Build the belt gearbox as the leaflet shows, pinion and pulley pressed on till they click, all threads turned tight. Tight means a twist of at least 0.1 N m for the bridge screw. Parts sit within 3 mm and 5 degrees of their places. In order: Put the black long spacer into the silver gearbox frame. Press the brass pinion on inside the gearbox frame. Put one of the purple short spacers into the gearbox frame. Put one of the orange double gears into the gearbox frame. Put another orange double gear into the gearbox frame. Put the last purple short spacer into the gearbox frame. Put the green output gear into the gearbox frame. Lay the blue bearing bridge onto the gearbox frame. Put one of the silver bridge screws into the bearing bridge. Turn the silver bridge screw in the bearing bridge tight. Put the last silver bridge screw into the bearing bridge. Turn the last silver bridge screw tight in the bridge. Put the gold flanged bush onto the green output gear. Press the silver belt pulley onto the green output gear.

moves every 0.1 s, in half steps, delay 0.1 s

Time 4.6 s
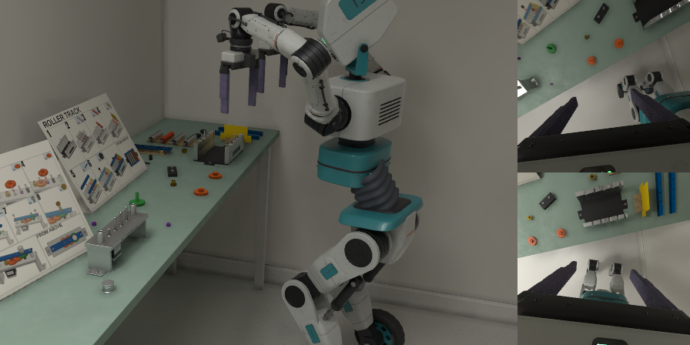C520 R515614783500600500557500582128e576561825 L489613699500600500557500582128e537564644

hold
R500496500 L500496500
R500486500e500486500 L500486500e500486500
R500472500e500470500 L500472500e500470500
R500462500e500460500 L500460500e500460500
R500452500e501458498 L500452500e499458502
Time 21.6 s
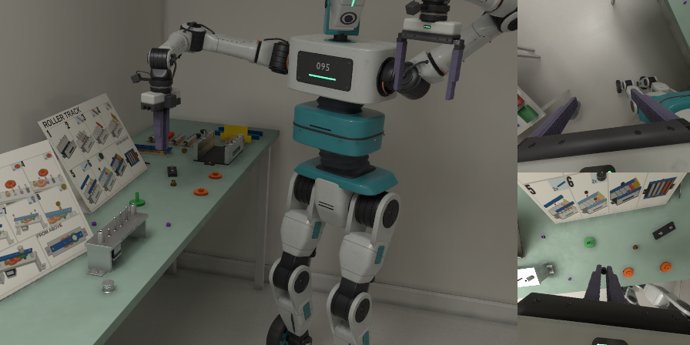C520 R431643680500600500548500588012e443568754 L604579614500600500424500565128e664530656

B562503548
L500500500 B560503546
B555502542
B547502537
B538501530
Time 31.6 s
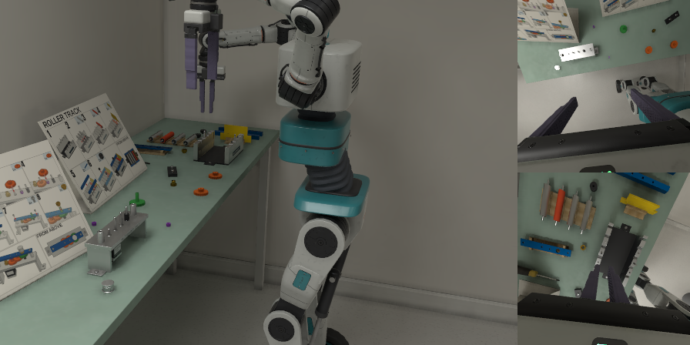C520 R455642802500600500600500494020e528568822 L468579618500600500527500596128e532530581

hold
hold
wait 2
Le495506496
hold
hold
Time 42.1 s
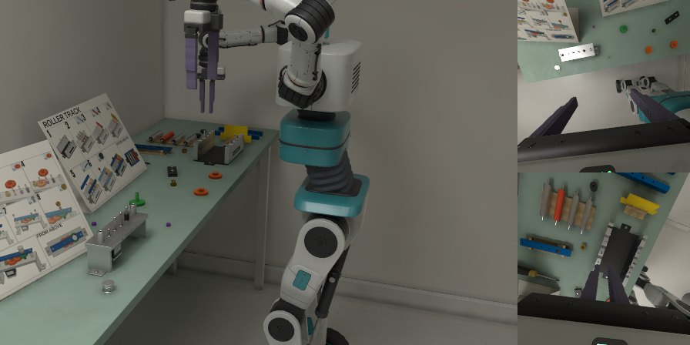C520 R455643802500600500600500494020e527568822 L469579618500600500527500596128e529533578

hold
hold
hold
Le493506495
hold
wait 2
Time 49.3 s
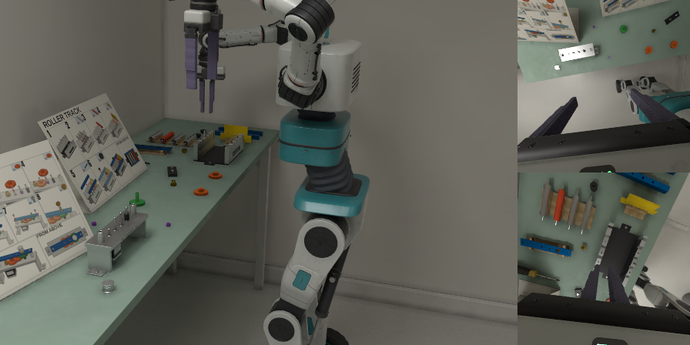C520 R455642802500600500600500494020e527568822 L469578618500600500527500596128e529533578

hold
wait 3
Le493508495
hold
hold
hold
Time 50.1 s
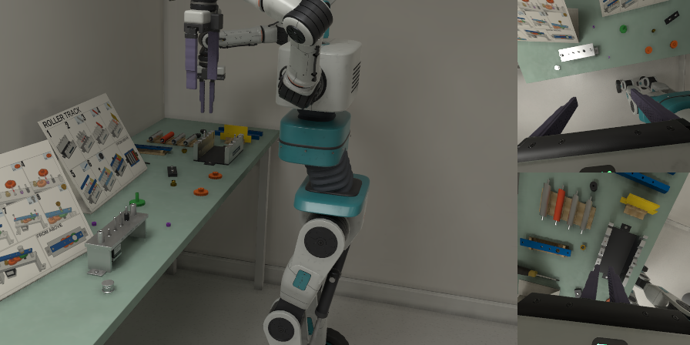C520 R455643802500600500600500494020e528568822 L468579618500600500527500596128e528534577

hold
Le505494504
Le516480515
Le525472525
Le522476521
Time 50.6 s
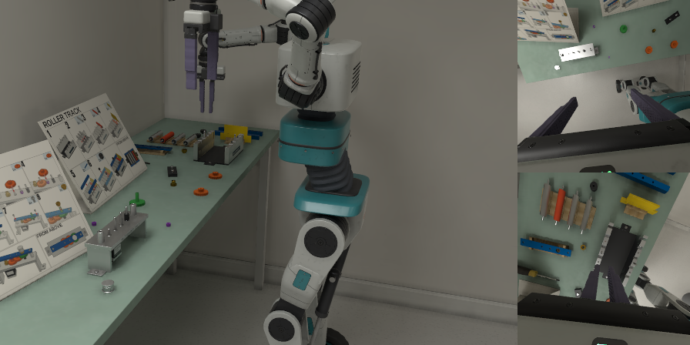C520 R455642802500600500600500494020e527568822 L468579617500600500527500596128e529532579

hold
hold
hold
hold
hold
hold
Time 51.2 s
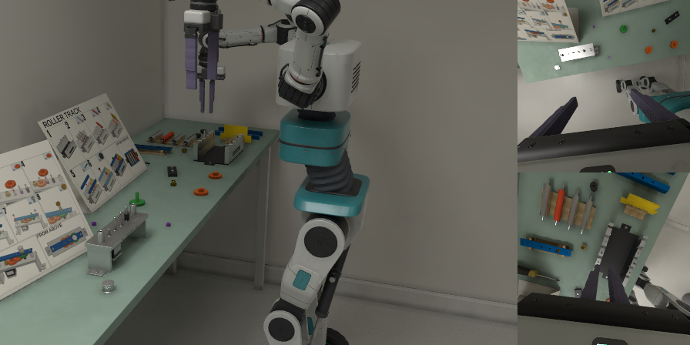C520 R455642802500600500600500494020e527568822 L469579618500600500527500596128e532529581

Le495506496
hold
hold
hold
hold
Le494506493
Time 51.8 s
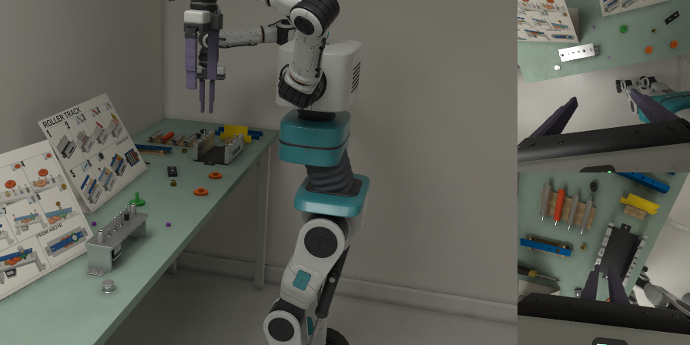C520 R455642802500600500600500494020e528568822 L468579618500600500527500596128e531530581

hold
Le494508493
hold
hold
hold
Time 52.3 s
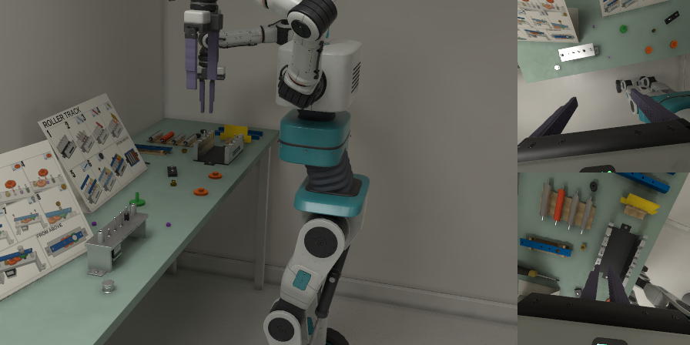C520 R455642802500600500600500494020e527568822 L469579618500600500527500596128e530532579

hold
Le495504496
hold
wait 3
Le493506495
hold
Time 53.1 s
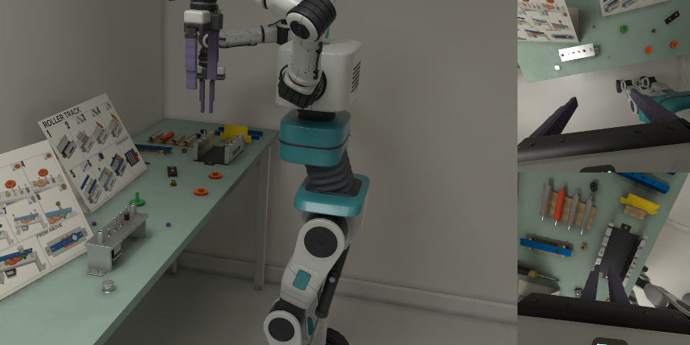C520 R455642802500600500600500494020e527568822 L468579618500600500527500596128e530532579

hold
hold
Le495506496
hold
hold
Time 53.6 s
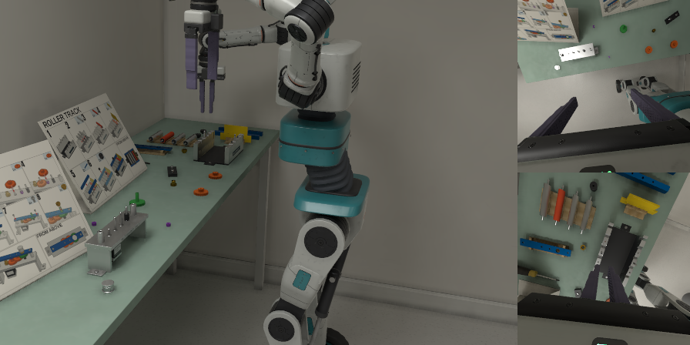C520 R455643802500600500600500494020e527568822 L469579618500600500527500596128e528533578

hold
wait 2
Le511488511
Le524474522
Le522474521
hold
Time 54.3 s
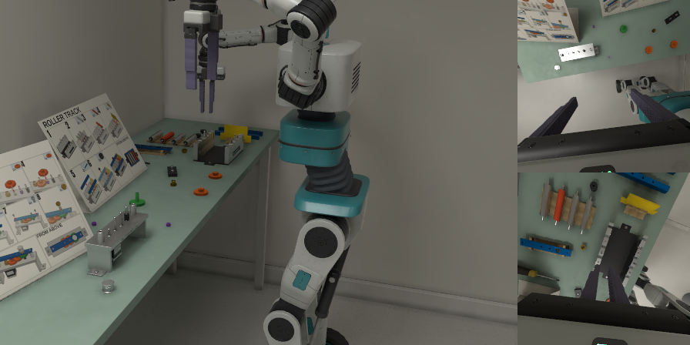C520 R455642802500600500600500494020e527568822 L468579617500600500527500596128e531531580

hold
hold
hold
hold
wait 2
Le494508493
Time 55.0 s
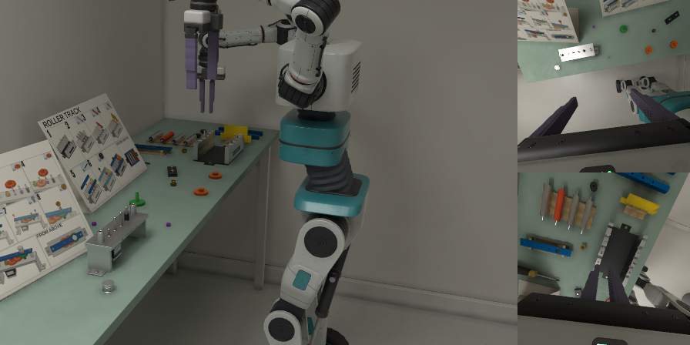C520 R455642802500600500600500494020e527568822 L468579618500600500527500596128e532529581

hold
hold
hold
hold
hold
Le494506493
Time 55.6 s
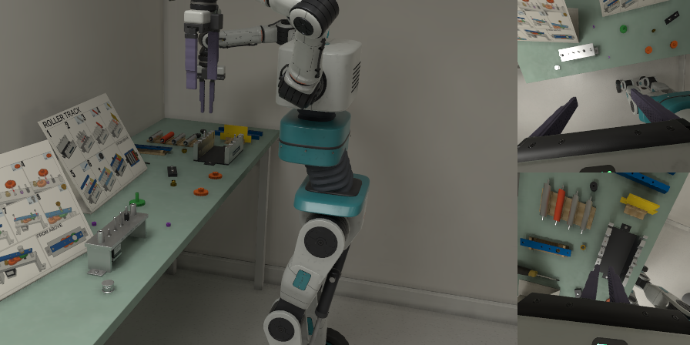C520 R455642802500600500600500494020e527568822 L468579618500600500527500596128e531530580

hold
hold
hold
hold
Le495506496
hold
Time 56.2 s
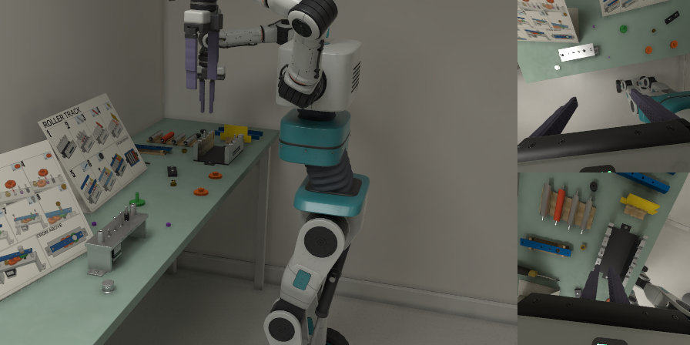C520 R455642802500600500600500494020e527568822 L469579618500600500527500596128e530531580

Le493508495
hold
hold
hold
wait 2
Le494506493
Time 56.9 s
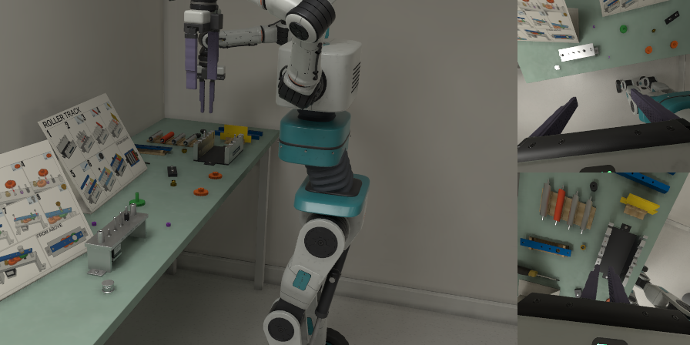C520 R455642802500600500600500494020e528568822 L468579618500600500527500596128e529533579

hold
hold
hold
hold
hold
Le495506496
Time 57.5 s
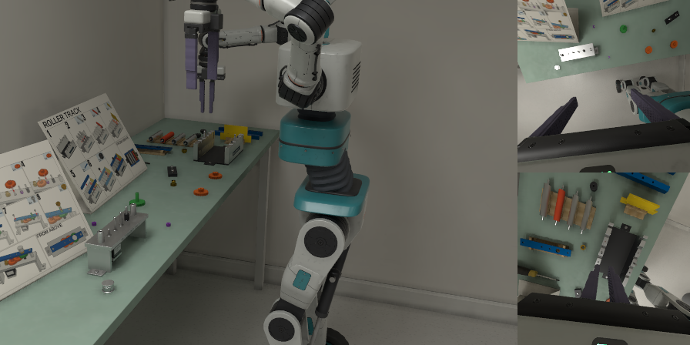C520 R455642802500600500600500494020e527568822 L469579618500600500527500596128e528533578

hold
hold
hold
hold
Le512484513
Le525470525
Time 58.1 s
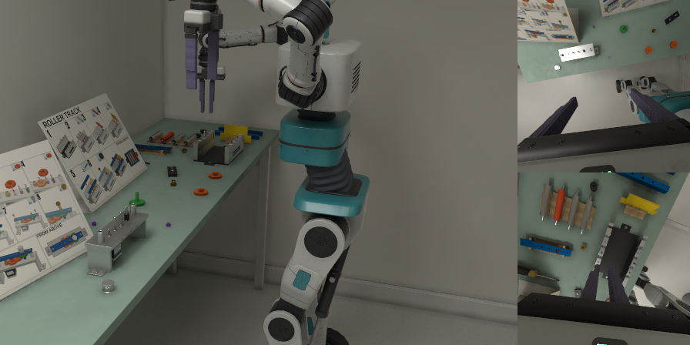C520 R455642802500600500600500494020e527568822 L468579618500600500527500596128e528534577

Le525472525
hold
hold
hold
hold
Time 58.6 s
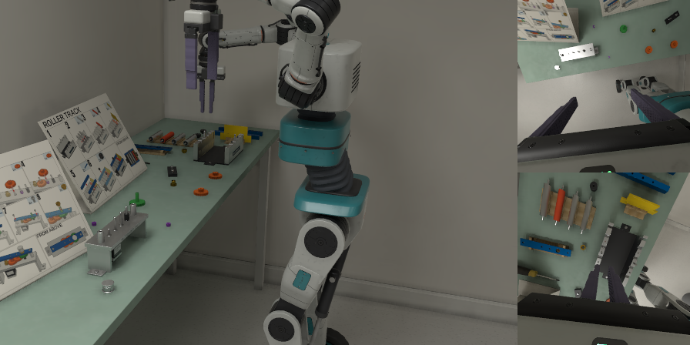C520 R455642802500600500600500494020e528568822 L468579617500600500527500596128e532529581

hold
Le494508493
hold
hold
hold
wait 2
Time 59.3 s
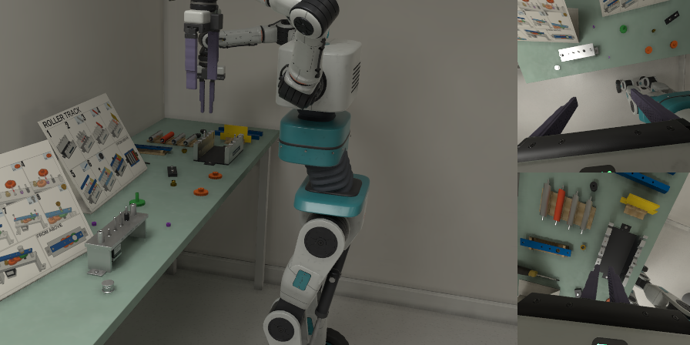C520 R455642802500600500600500494020e527568822 L468579618500600500527500596128e531530581

Le494506493
hold
hold
hold
hold
Le495506496
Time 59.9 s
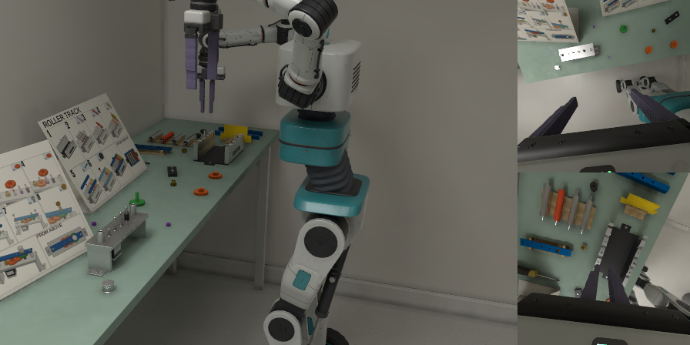C520 R455642802500600500600500494020e527568822 L469579618500600500527500596128e530531580

hold
Le494508493
hold
hold
hold
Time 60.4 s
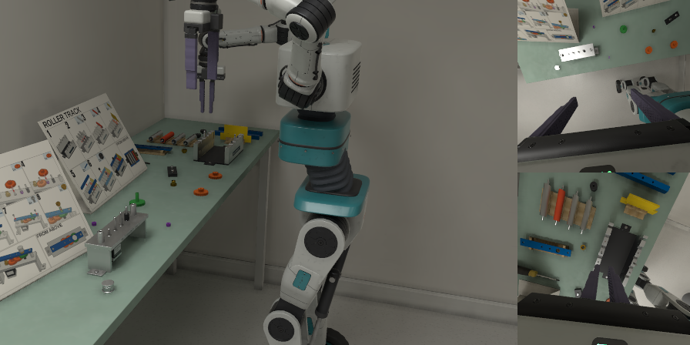C520 R455642802500600500600500494020e528568822 L468579618500600500527500596128e529533579

hold
Le495506496
hold
hold
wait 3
Le494506493
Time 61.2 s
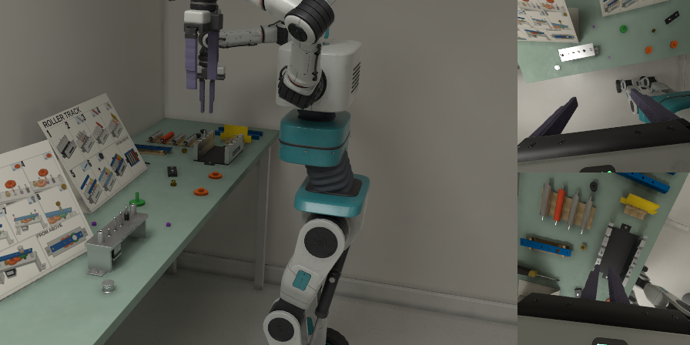C520 R455642802500600500600500494020e528568822 L469579618500600500527500596128e529533578

hold
hold
hold
hold
hold
Le511486511
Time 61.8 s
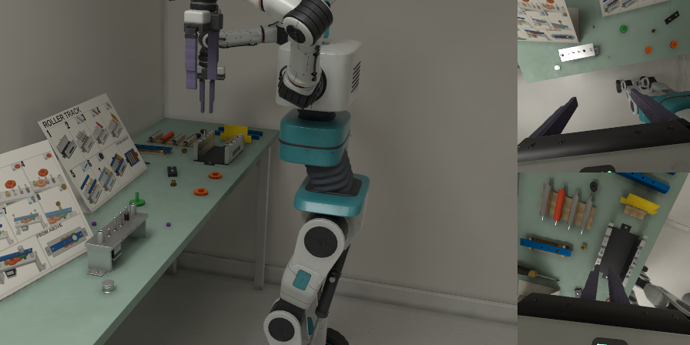C520 R455642802500600500600500494020e527568822 L469579618500600500527500596128e528534577

Le523472524
Le525472525
hold
hold
hold
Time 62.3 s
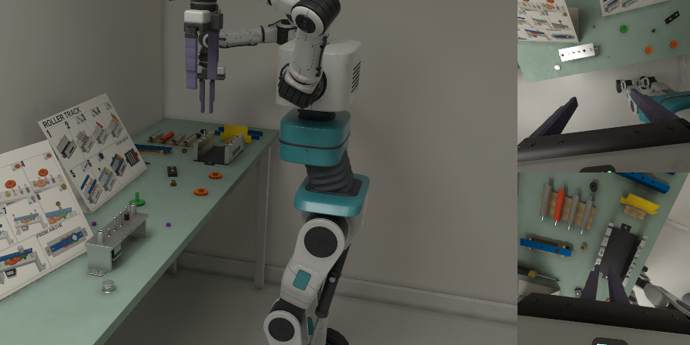C520 R455642802500600500600500494020e527568822 L469578618500600500527500596128e532529581

hold
hold
Le494508493
hold
hold
hold
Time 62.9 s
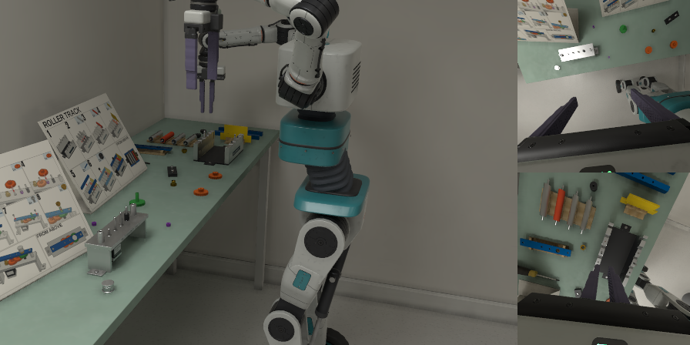C520 R455642802500600500600500494020e527568822 L468579618500600500527500596128e531530580

hold
hold
Le495506496
hold
hold
hold
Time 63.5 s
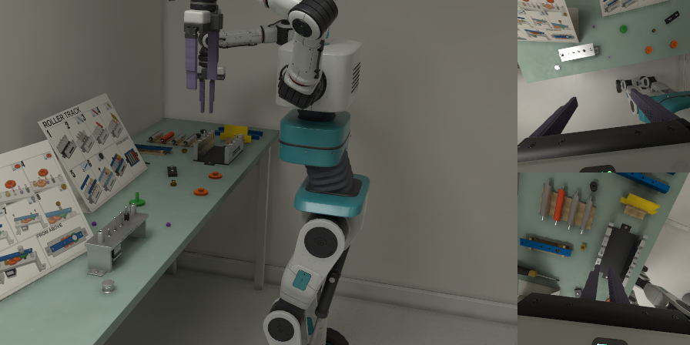C520 R455642802500600500600500494020e528568822 L469579618500600500527500596128e531531580

hold
Le492508493
hold
hold
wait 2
Le495506496
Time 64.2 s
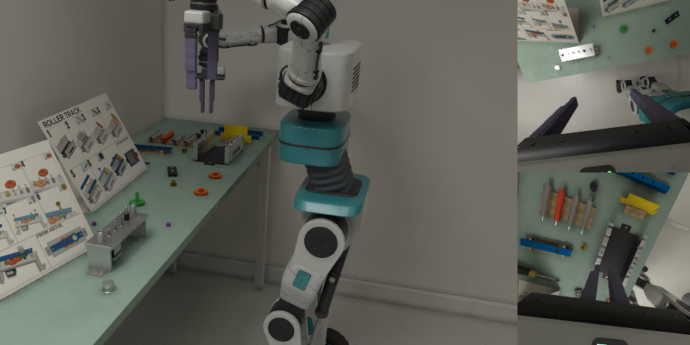C520 R455642802500600500600500494020e527568822 L468579618500600500527500596128e530532579

hold
Le494506493
hold
hold
hold
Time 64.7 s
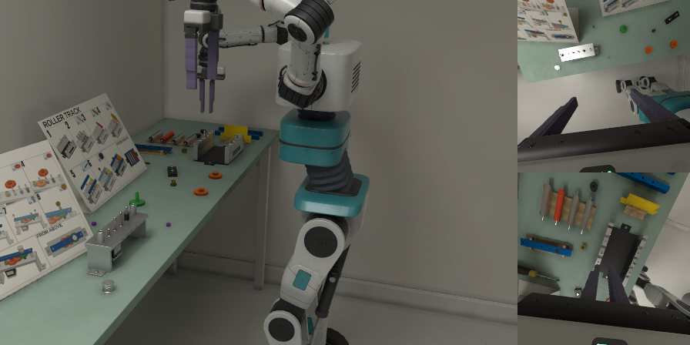C520 R455642802500600500600500494020e527568822 L469579617500600500527500596128e528533578

hold
hold
hold
Le495506496
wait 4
Le505494504
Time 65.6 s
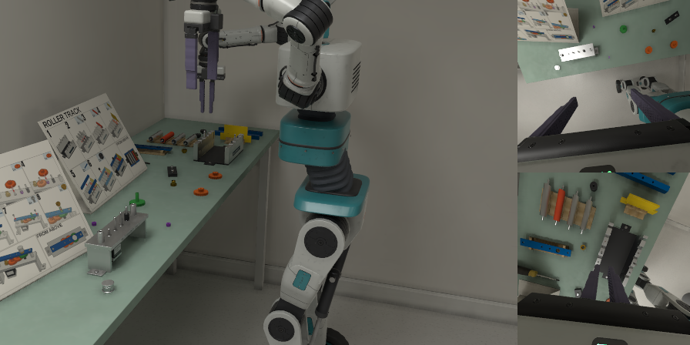C520 R455642802500600500600500494020e527568822 L469579618500600500527500596128e528534577

Le516480515
Le525472525
Le522476521
hold
hold
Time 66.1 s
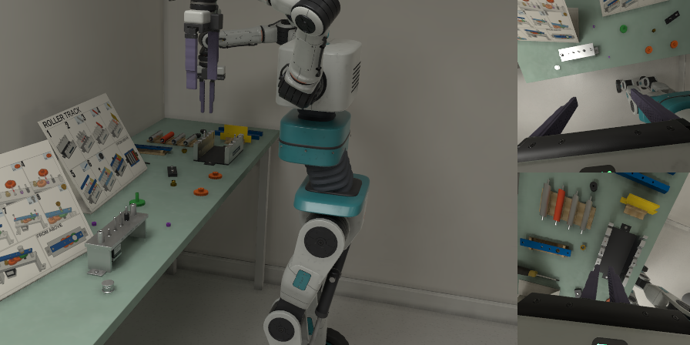C520 R455642802500600500600500494020e527568822 L469578618500600500527500596128e532529581

hold
hold
hold
Le492510493
hold
hold
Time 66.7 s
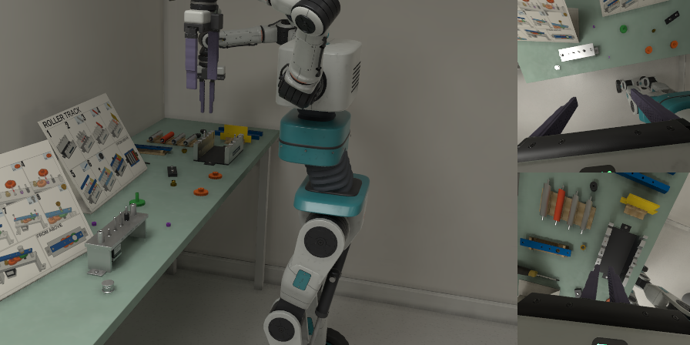C520 R455643802500600500600500494020e527568822 L469579618500600500527500596128e531530581

hold
hold
hold
Le495506496
hold
hold
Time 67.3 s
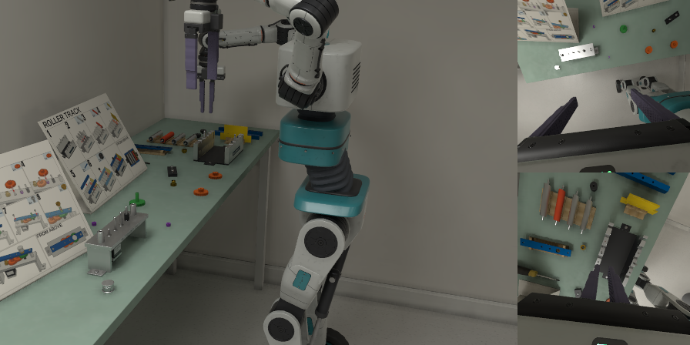C520 R455642802500600500600500494020e528568822 L469579618500600500527500596128e531531580

hold
hold
Le494506493
hold
Le494506493
hold
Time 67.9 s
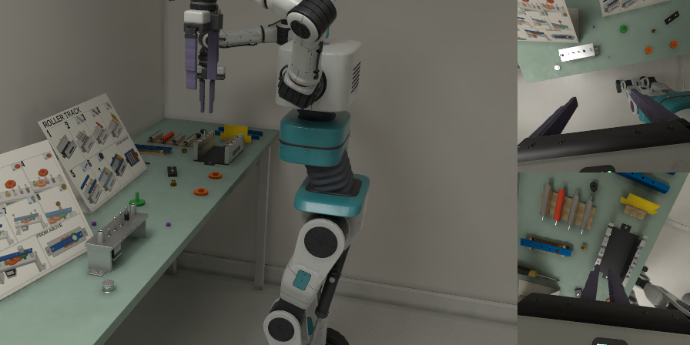C520 R455642802500600500600500494020e528568822 L468579617500600500527500596128e530532579

hold
hold
hold
Le495506496
hold
hold
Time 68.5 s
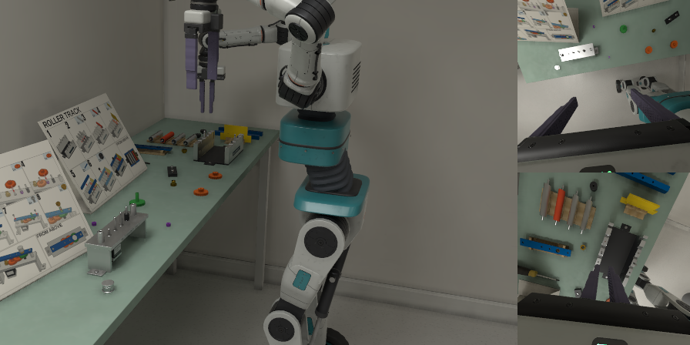C520 R455643802500600500600500494020e527568822 L469579618500600500527500596128e529533578

hold
hold
hold
Le493506495
hold
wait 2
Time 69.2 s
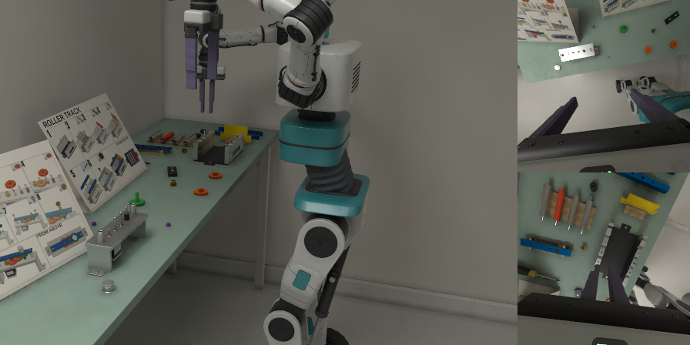C520 R455642802500600500600500494020e528568822 L468578618500600500527500596128e528534577

hold
hold
Le514482514
Le527470525
Le523474524
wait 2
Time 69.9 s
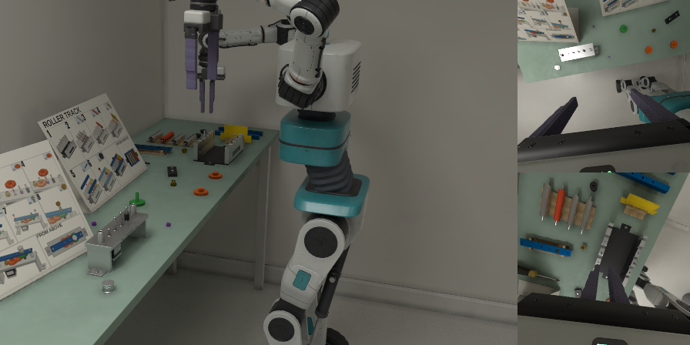C520 R455643802500600500600500494020e527568822 L469579618500600500527500596128e532529581

hold
hold
hold
Le492508493
hold
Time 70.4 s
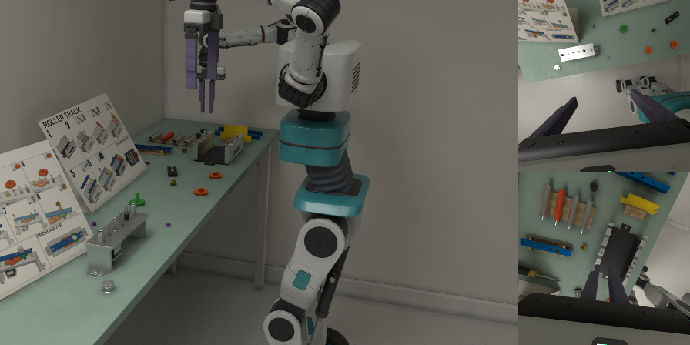C520 R455642802500600500600500494020e527568822 L469578618500600500527500596128e532529581

hold
hold
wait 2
Le494508493
hold
hold
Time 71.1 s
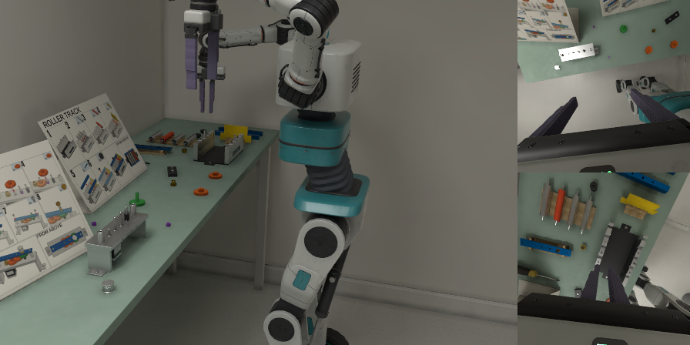C520 R455642802500600500600500494020e527568822 L469579618500600500527500596128e531531580

hold
hold
Le495506496
hold
Le494506493
hold
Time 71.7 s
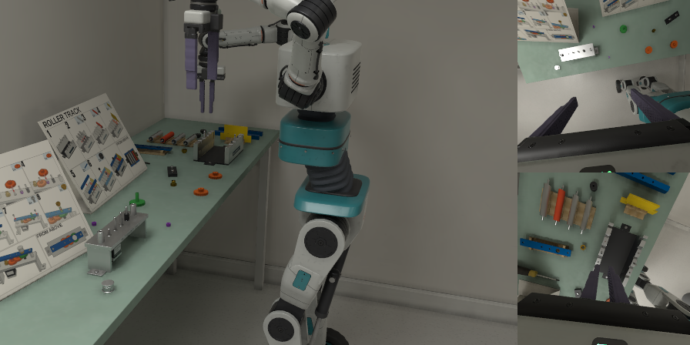C520 R455642802500600500600500494020e528568822 L468579617500600500527500596128e530532579

hold
hold
hold
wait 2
Le493508495
hold
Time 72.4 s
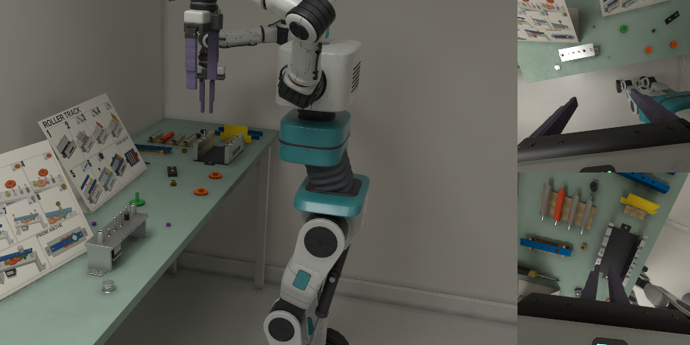C520 R455642802500600500600500494020e527568822 L469579618500600500527500596128e529533578

hold
hold
hold
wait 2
Le493506495
hold
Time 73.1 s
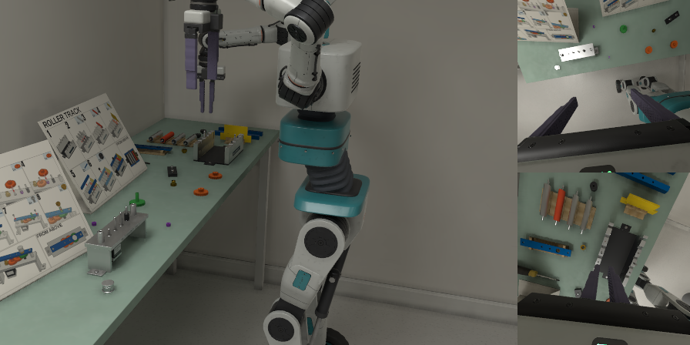C520 R455642802500600500600500494020e528568822 L469579618500600500527500596128e528534578

hold
hold
hold
Le505494504
Le516482515
Le524472522
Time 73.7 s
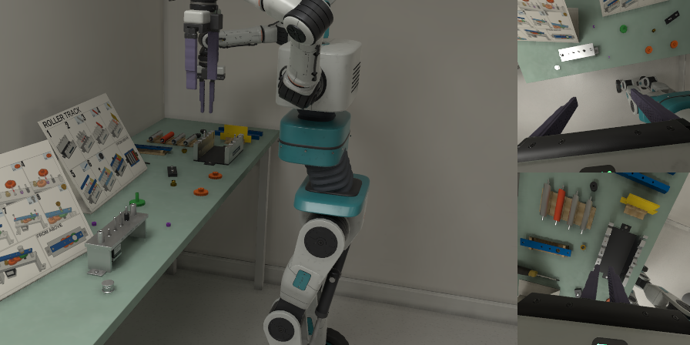C520 R455642802500600500600500494020e528568822 L468579617500600500527500596128e528534578

Le522474521
hold
hold
hold
hold
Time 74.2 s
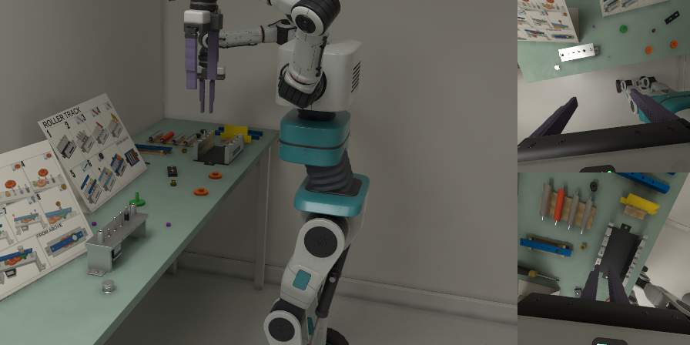C520 R455642802500600500600500494020e527568822 L468579617500600500527500596128e532529581

Le495506496
hold
hold
hold
hold
Le496506494
